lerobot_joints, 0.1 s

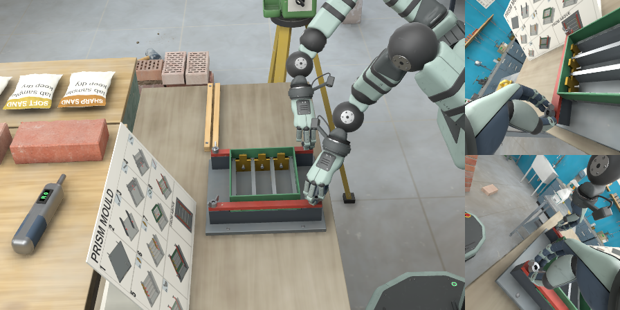R joints 134 23 19 107 -9 -33 -90, 450 -100 87, 0 0 -100, -6 100 0, 19, tips 13 23 105, 20 55 106, 6 55 106, -8 34 55. L joints 138 -10 43 116 60 -13 70, 445 104 86, 1 -2 -100, -61 -79 1, 19, tips 13 -23 105, 19 -55 105, 6 -56 105, -8 -34 55. Torso joints 722. Base. Camera 581 1163 1065, 4 -78 -63, -100 -1 -5
{"right_j1.pos": 134.2, "right_j2.pos": 22.6, "right_j3.pos": 19.2, "right_j4.pos": 107.4, "right_j5.pos": -9.3, "right_j6.pos": -32.6, "right_j7.pos": -89.9, "right_grip.pos": 24, "right_thumb_x.pos": 12.6, "right_thumb_y.pos": 23.2, "right_thumb_z.pos": 105.0, "right_index_x.pos": 20.3, "right_index_y.pos": 55.2, "right_index_z.pos": 105.7, "right_middle_x.pos": 5.6, "right_middle_y.pos": 55.2, "right_middle_z.pos": 105.6, "right_ring_x.pos": -8.3, "right_ring_y.pos": 34.1, "right_ring_z.pos": 55.4, "left_j1.pos": 137.7, "left_j2.pos": -10.4, "left_j3.pos": 42.8, "left_j4.pos": 116.0, "left_j5.pos": 60.3, "left_j6.pos": -13.3, "left_j7.pos": 70.3, "left_grip.pos": 24, "left_thumb_x.pos": 12.7, "left_thumb_y.pos": -23.4, "left_thumb_z.pos": 104.8, "left_index_x.pos": 19.4, "left_index_y.pos": -55.4, "left_index_z.pos": 105.3, "left_middle_x.pos": 5.7, "left_middle_y.pos": -55.6, "left_middle_z.pos": 105.2, "left_ring_x.pos": -8.3, "left_ring_y.pos": -34.2, "left_ring_z.pos": 55.2, "t1.pos": 722.2, "forward.pos": 0.0, "left.pos": 0.0, "turn_left.pos": 0.0}

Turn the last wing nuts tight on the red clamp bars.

{"right_j1.pos": 135.3, "right_j2.pos": 24.0, "right_j3.pos": 19.3, "right_j4.pos": 111.6, "right_j5.pos": -7.4, "right_j6.pos": -24.4, "right_j7.pos": -83.8, "right_grip.pos": 0, "right_thumb_x.pos": 12.6, "right_thumb_y.pos": 29.6, "right_thumb_z.pos": 105.0, "right_index_x.pos": 20.3, "right_index_y.pos": 49.8, "right_index_z.pos": 105.6, "right_middle_x.pos": 5.6, "right_middle_y.pos": 49.8, "right_middle_z.pos": 105.6, "right_ring_x.pos": -8.3, "right_ring_y.pos": 34.1, "right_ring_z.pos": 55.5, "left_j1.pos": 138.5, "left_j2.pos": -9.0, "left_j3.pos": 42.1, "left_j4.pos": 119.7, "left_j5.pos": 57.5, "left_j6.pos": -6.8, "left_j7.pos": 65.3, "left_grip.pos": 12, "left_thumb_x.pos": 12.7, "left_thumb_y.pos": -28.9, "left_thumb_z.pos": 104.8, "left_index_x.pos": 19.4, "left_index_y.pos": -50.4, "left_index_z.pos": 105.3, "left_middle_x.pos": 5.7, "left_middle_y.pos": -50.6, "left_middle_z.pos": 105.2, "left_ring_x.pos": -8.3, "left_ring_y.pos": -34.2, "left_ring_z.pos": 55.3, "t1.pos": 722.3, "forward.pos": 0.1, "left.pos": 0.1, "turn_left.pos": 0.0}
